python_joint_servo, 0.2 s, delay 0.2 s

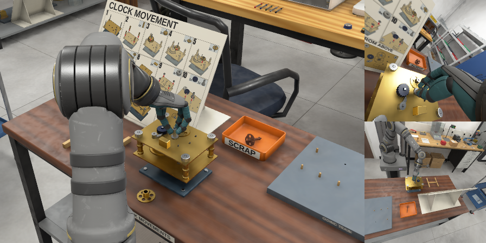R joints -40 19 3 101 -48 61 103, 457 222 131, 5 -4 -100, 82 -57 6, 3, tips 12 31 105, 20 47 105, 6 47 106. Torso joints 531. Base. Camera -143 -296 702, 63 52 -57, 63 -78 -1
arm.servo_j([-0.706, 0.339, 0.058, 1.756, -0.839, 1.067, 1.804])
arm.gripper.move(0.003)
arm.move_thumb(0.012, 0.031, 0.105)
arm.move_index(0.020, 0.047, 0.105)
arm.move_middle(0.006, 0.047, 0.106)
torso.move(0.531)
base.move(0.000, 0.000, 0.000)

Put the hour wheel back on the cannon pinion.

arm.servo_j([-0.718, 0.266, 0.072, 1.722, -0.793, 1.179, 1.760])
arm.gripper.move(0.019)
arm.move_thumb(0.013, 0.022, 0.104)
arm.move_index(0.020, 0.056, 0.105)
arm.move_middle(0.006, 0.057, 0.106)
